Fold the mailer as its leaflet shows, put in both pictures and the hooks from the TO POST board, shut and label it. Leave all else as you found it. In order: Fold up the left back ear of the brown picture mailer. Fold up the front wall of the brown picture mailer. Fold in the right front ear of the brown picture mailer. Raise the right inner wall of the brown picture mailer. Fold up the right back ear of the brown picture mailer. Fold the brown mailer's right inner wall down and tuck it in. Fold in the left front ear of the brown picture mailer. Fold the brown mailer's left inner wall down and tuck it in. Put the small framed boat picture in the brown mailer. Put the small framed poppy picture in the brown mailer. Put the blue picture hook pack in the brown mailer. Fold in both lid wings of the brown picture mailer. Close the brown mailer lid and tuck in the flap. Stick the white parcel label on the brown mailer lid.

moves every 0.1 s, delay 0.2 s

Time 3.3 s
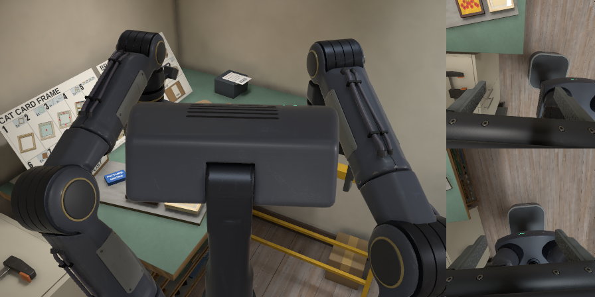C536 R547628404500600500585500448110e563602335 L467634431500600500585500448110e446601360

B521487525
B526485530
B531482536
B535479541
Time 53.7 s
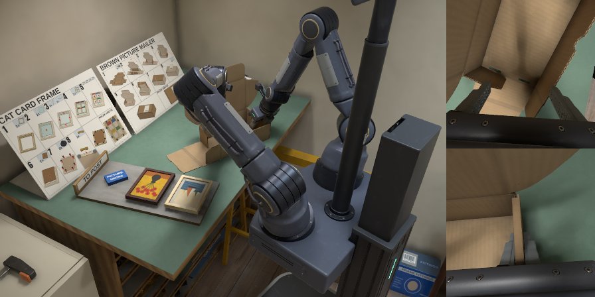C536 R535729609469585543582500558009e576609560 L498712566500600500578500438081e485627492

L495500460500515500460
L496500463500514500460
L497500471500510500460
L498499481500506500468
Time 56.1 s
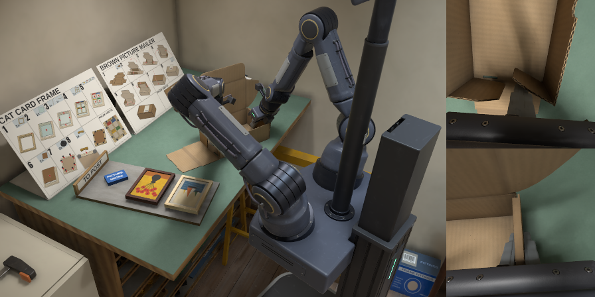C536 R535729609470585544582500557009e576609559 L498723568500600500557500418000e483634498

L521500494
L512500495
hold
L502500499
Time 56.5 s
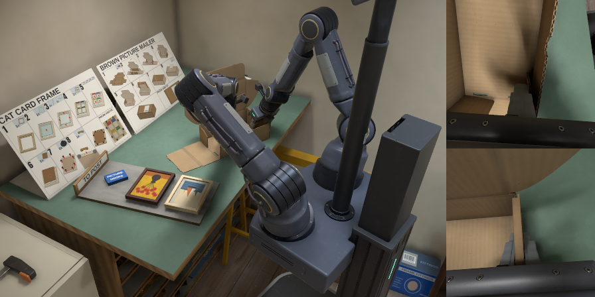C536 R535729609469585543582500558009e576609560 L508723567500600500557500418000e486632500

L501500499
L501498500
L499490501
L496480502e498496494
L489472500500494500500
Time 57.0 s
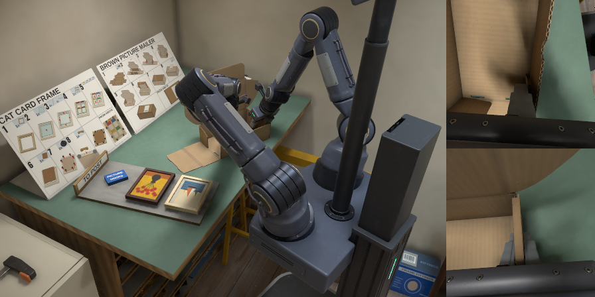C536 R535729609469585543581500558009e576609560 L508722567500600500557500418000e486631499

L482472497500486500500
L477482491500477500500
L473493486500470500500
L472500484500467500500
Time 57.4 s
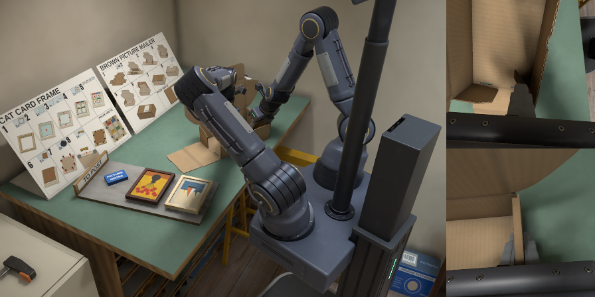C536 R535729609469585543581500558009e576608560 L503712567500600500568500426000e486627494

L474501484500468500500
L474501484500467500500
L474500484500467500500
L474500485500467500500
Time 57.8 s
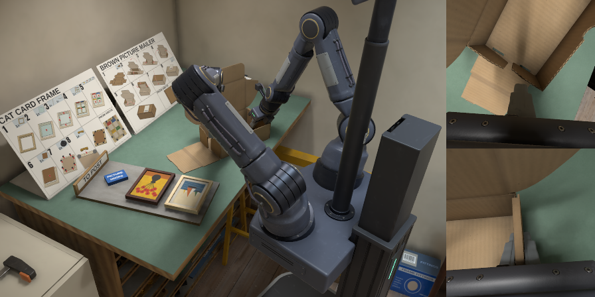C536 R535729609469585543581500558009e576608560 L491711560500600501594500466000e485623487

L473500484500467501500e498497488
L471503484499467501500
L467506484499468502500
L461514488498473504500
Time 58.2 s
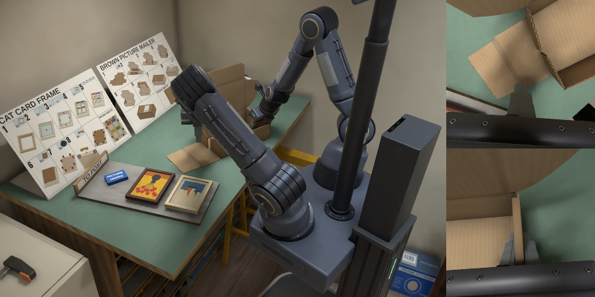C536 R535729609469585543581500558009e576609560 L479712554500600500599500515000e485622482

L457523491497479507500
L459529494496485508500
L465532496496489507500
L480528499498494505500
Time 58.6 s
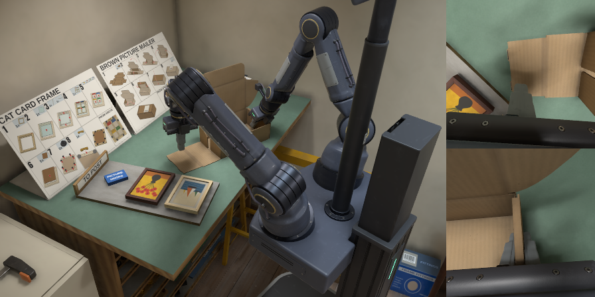C536 R535729609469585543581500558009e576609560 L462720549493600496586508550000e482626485

L493522500
L501516500
L502512500
L502506500
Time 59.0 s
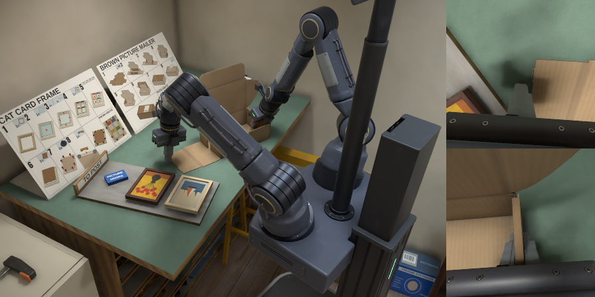C536 R535729609469585543581500558009e576608560 L454731549488599492581514557000e480631490

hold
hold
L505501502499503499500
L508501504499505499500
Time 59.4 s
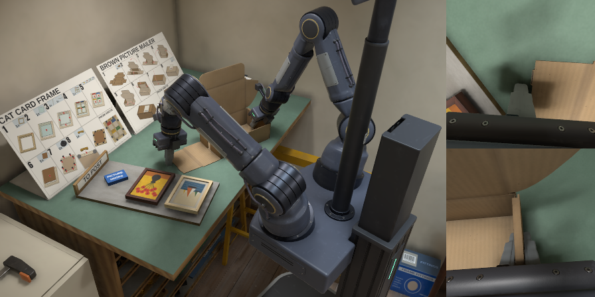C536 R535729609469585543581500558009e576609560 L454733549488599493581514556000e480631490

L510501506500506499500
L509500506501506500500
L507499504505505503500
L505496503511503506500
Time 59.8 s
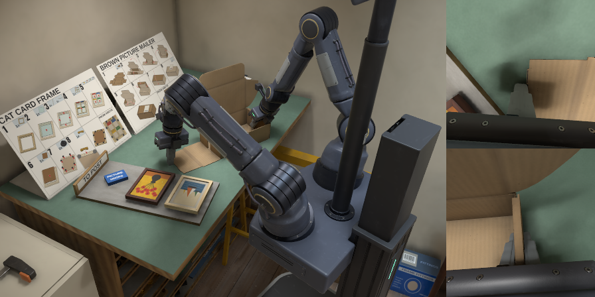C536 R535729609469585543581500558009e576609560 L456733550487599493585515550000e481631491

L504493503515503507500
L504491503516503508500e507481480
L505490504517502509500
L506488504517499509500
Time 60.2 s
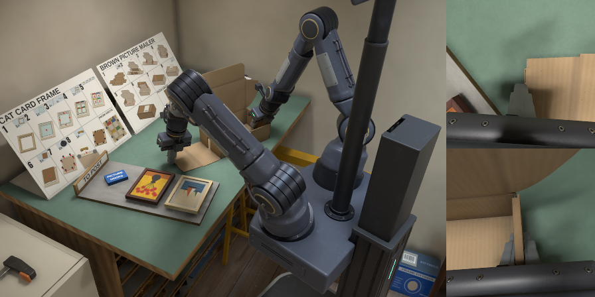C536 R535729609469585543581500558009e576609560 L456731550477597511585515550000e483624485

L508485504513493507500
L509482504509489504500
L511478506507492499500
L513475508506498494540
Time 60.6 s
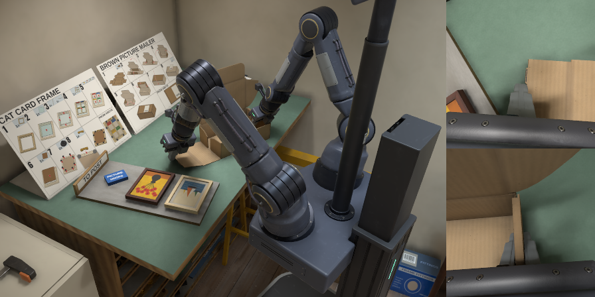C536 R535729609469585543582500558009e576608560 L457725551464590526579514560000e492616483

L515473510505502492540
L518473513506504492540
L523472516507505491540
L525474518507506490540
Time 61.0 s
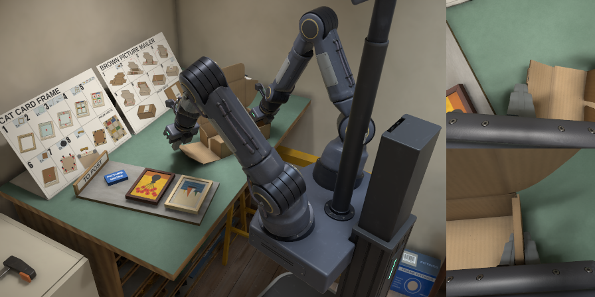C536 R535729609469585543582500558009e576608560 L462714554472590533579502561000e492613475

L521478518508508490540
L516484517510510490540
L514490516511510488530
L516496517511509487500
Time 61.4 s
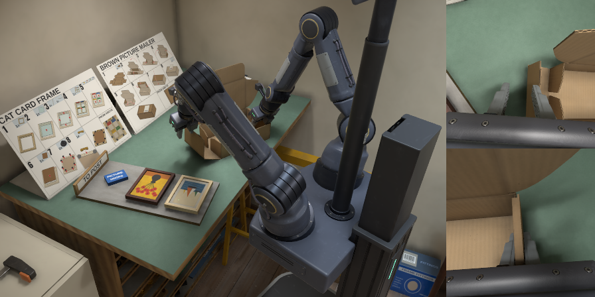C536 R535729609469585543582500558009e576609560 L471705561490589545585484551050e488615468

L517503517510508487500
L517509516509508488500
L514514513508507489500
L511516510508506490500
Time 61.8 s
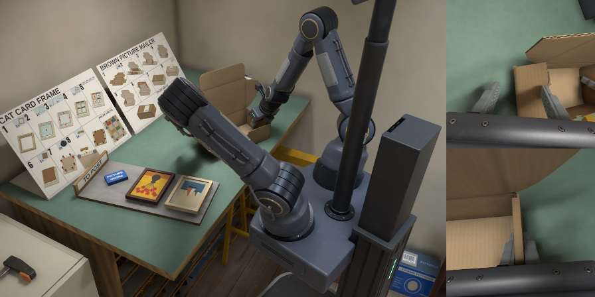C536 R535729609469585543582500558009e576608560 L478706568513581557585461536066e477624465

L509518508506504492500
L508517506503502496500
L514512510501501498500
L520507514
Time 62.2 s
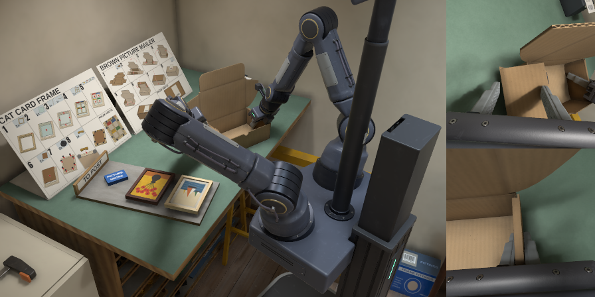C536 R535729609469585543582500558009e576608560 L481713572526574562582449526066e468636465

L524503516500500501500
L523501514498499503500
L517503508495496507500
L510505503492493511500
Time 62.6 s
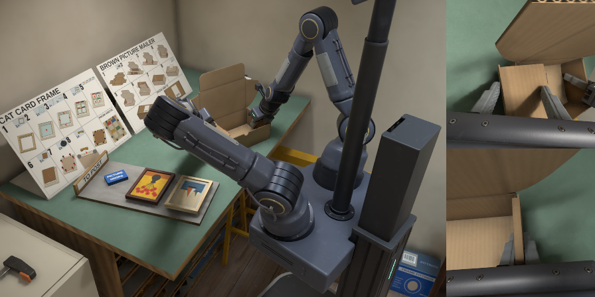C536 R535729609469585543582500558009e576608560 L490715578525574562582450527066e471634473

L505507499490492514500
L503508498490491515500e550468533
L502509498491491516500
L500509498493491517500
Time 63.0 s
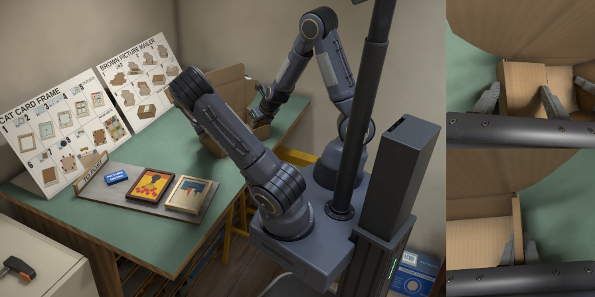C536 R535729609469585543582500558009e576609560 L493718578504585553586470542066e490619486

L497508497494491518500
L493508495495491517464
L489511493498493513500
L487512493501496508460
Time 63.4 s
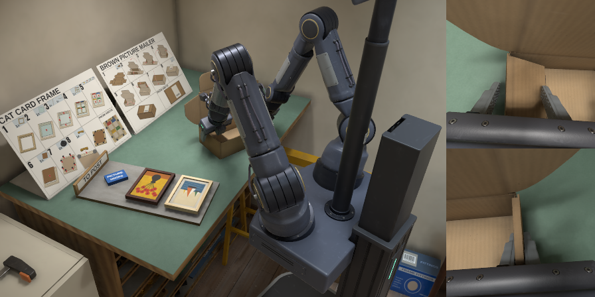C536 R535729609469585543582500558009e576609560 L492722577476586545584495554066e516612501

L490509494501499504460
L495503497500500501460
L497500497500499501467
hold
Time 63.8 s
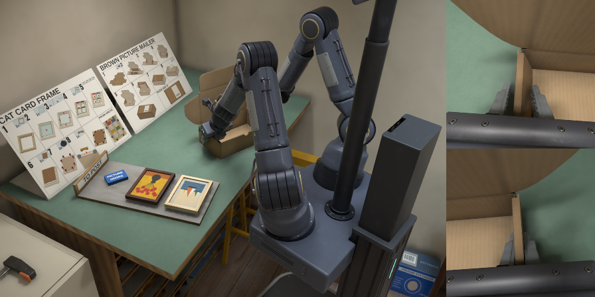C536 R534729609469585543581500558009e576609560 L489725576470584546583499556024e526613506

hold
hold
L500503500
hold
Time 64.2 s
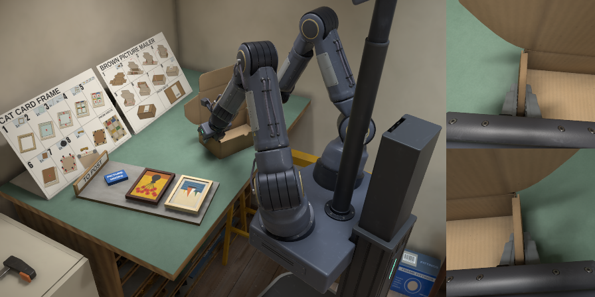C536 R534729609469585543581500558009e576609560 L488725575469583545582500558009e527613506

hold
L500507500500501500507
L500511500
L500515500
L500517500499501500507
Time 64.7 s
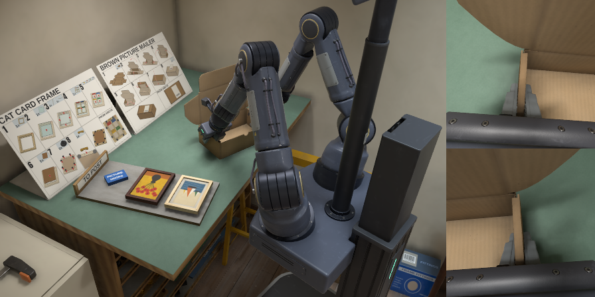C536 R534729609469585543581500558009e576609560 L488725575468583545582500558009e527614507

L500515500
L500513500
L500510500
hold
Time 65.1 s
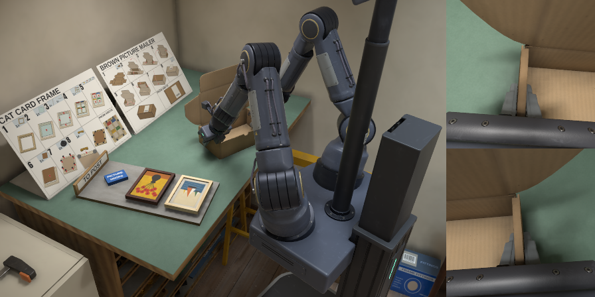C536 R534729609469585543581500558009e576609560 L488729575468584545582500557010e528616510

hold
R501501500 L500505500
R500500500 L500502500
R498499500502499501500 L498501499501500500500
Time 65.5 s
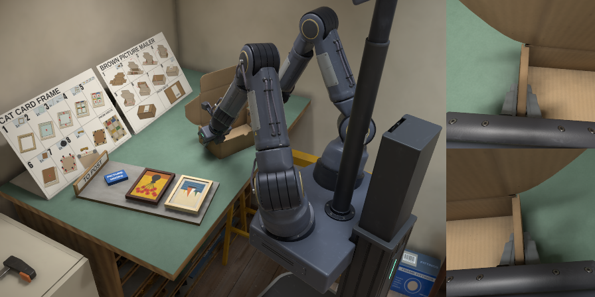C536 R534729609469585543581500558009e576609560 L488729575469584544582500557009e528616509

R494499500502498501500 L496501497501499500500
R487499500501496501500 L491501494501497500500
R482500499501495501500 L487501491500496500500
R477500498501494501500 L484501489500495500500
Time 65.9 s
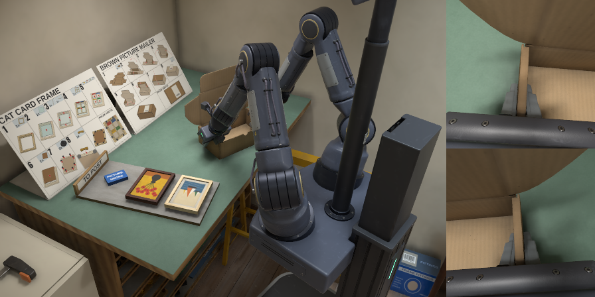C536 R533729609468585543580500559009e575609560 L487729575468584544581500559009e528615509

R473500498501493501500 L481501487501494501500
R472500498501493501500 L481501487501493501500
R472500497501493501500 L482501487501493500500
R475500497501493501500 L483502488500494500500
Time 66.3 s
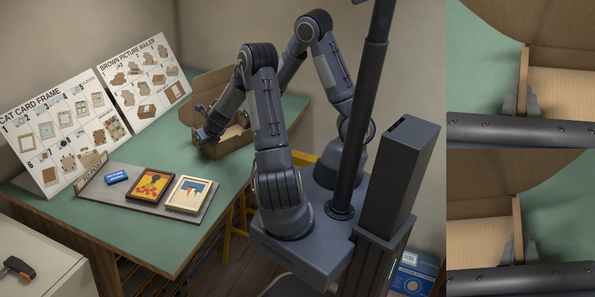C536 R523729609465585540575500566009e570611559 L480729571464584541576500566009e527615509

R479500498501494501500 L486502490500495500500
R484500498 L489501492
R489500498501497501517 L493501494500498501517
L496501496501499501500
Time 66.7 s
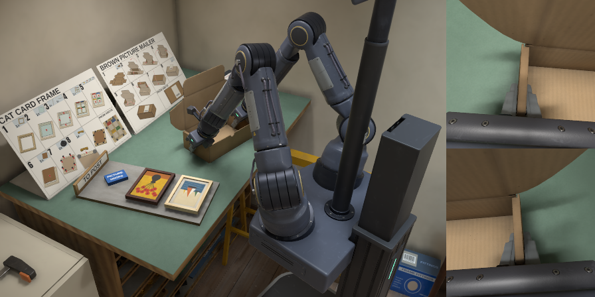C536 R513729608462585536569500572009e566613558 L474729567461584538570500572009e525615508

hold
hold
R500500499
R500500499501500501500 L500502499
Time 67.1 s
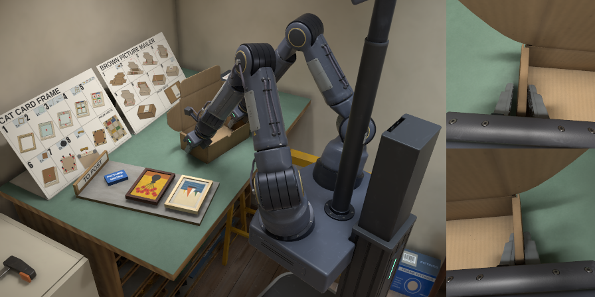C536 R511729608461585536568500574022e565613558 L473729566460584537568500573026e525615509

hold
hold
R502492497 L502493497
R504481494 L504483495
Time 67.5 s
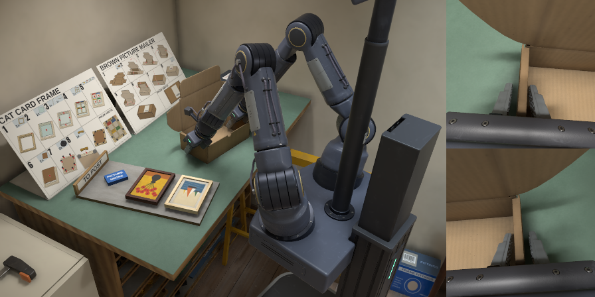C536 R511729608460584537568500574026e566613558 L473729566460584537569500573026e525615509

R507467491 L506468494
R510458490 L508458492500501500500
R514454491500497498500e520481461 L507454488498503500500
R517455495501493495500e522485467 L504456484496506500500
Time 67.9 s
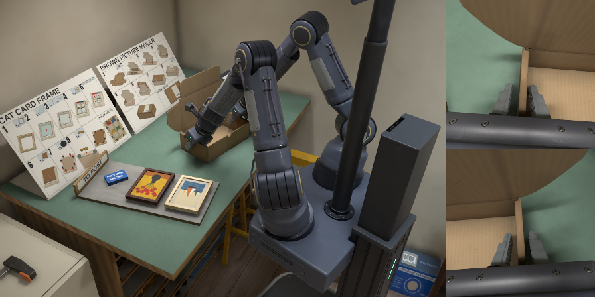C536 R513719606460584537568500574026e571607547 L474719564460584538569500573026e524608497

R521467505501485490500e520490487 L496467479491513500500
R526481515501479485500e516495508 L488481474485521500500
R527488521501475483500e514497518 L484488472483525499500
R525488520501473485504e514499523 L486490468483526499532
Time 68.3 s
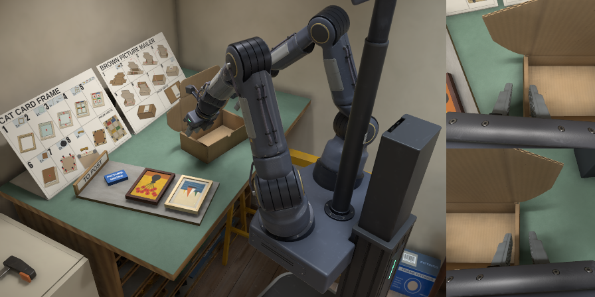C536 R521703606463588531555493583026e580602541 L474703556465587535578507562026e513603477

R514488517498472494500e519500531 L494494460485525498500
R502487516496471502500 L502499452486524497500
R494487515494472508500 L509503449488522495500
R490488512493472510500 L512505449489520494500
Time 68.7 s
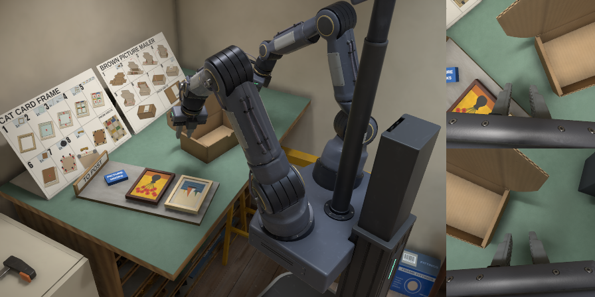C536 R529698614467593516516488598026e589602553 L469700541478595524595515526042e506603463

R489487511492472512500 L513506448489520494500
R490488511492472512500 L513506448489519494500
R491487511492472512500 L512506450490518495500
R491488510492472511500e484527535 L511505455491517495500
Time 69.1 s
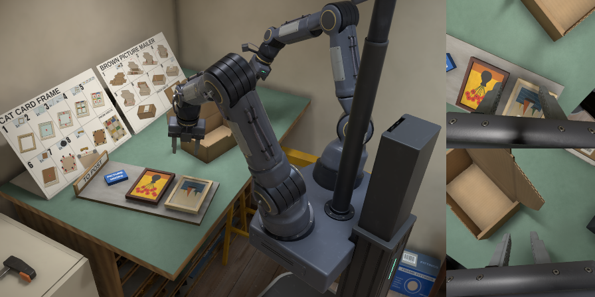C536 R525693620452587490475498597030e591608569 L474702519492599512599509494058e509602451

R492488510492473511500 L508503464493513496500
R493489509493476510500 L505502476495508497500
R496491508495481508500 L503501488497504499500
R498494505496487506500 L502500496
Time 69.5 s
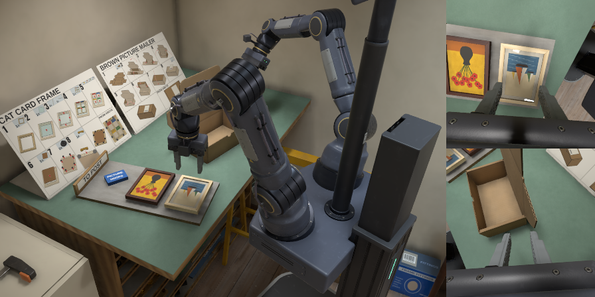C536 R521688625449576460439501579030e585620584 L478704502500600502596501472058e512602444

R499496501498494503500
hold
hold
L500500499
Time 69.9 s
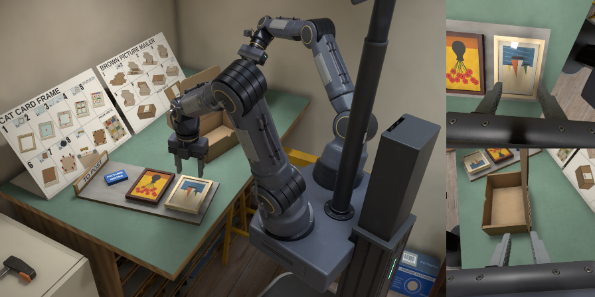C536 R520685627452571448427500568030e583626589 L478704500500600500595500470058e512601444

hold
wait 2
L501499498
hold
hold
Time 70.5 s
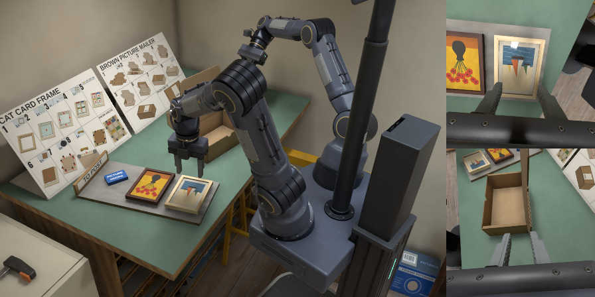C536 R520685627452571449427500569030e583626589 L478704500500600500595500470058e512601444

hold
L499510501
L498521502
L497533503
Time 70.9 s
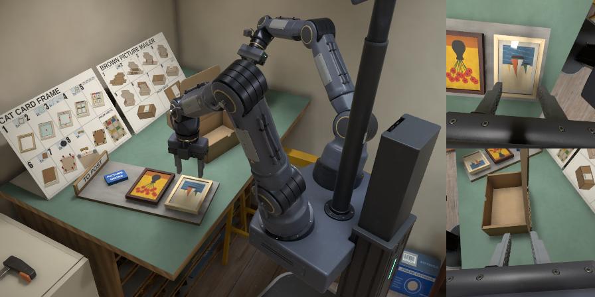C536 R520685627452571449427500569030e583626589 L478705500500600500595500470058e512602445

L497538503
L498534502
L499523501
L500515500
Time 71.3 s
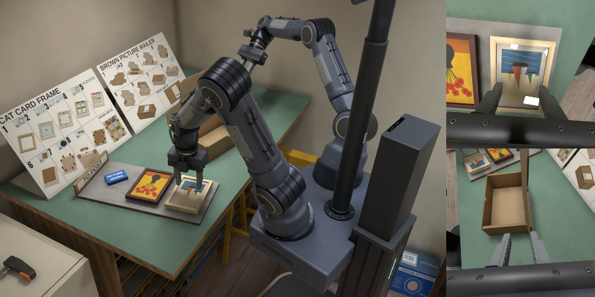C536 R520686627452571449427500569030e583626589 L477720501500600500596500470058e503604454

R501499498 L500510500501500500513
L500505500
hold
L501501499
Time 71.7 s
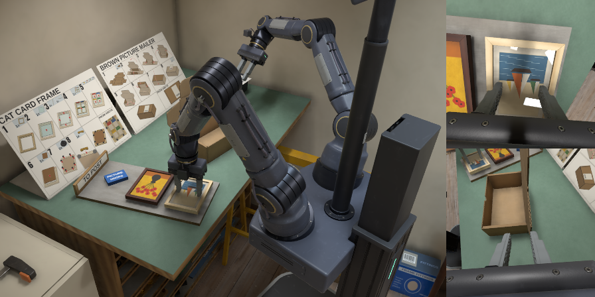C536 R520685627452571449427500569030e583625589 L476725502500600501595500470058e500606457

hold
hold
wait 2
L501491499
L501478499
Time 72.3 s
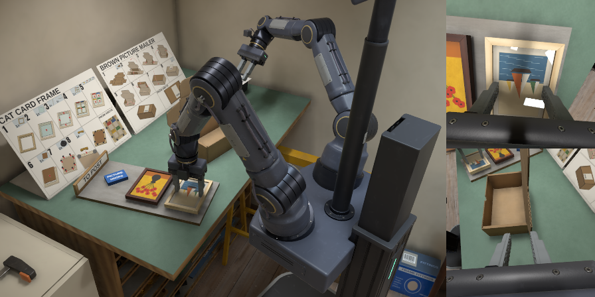C536 R520685627452571449427500569030e583625589 L476725502500600501595500470070e500606457

L500462502500501500500
L499455507500503500500
L496463523500507500500
L493477540500512500500
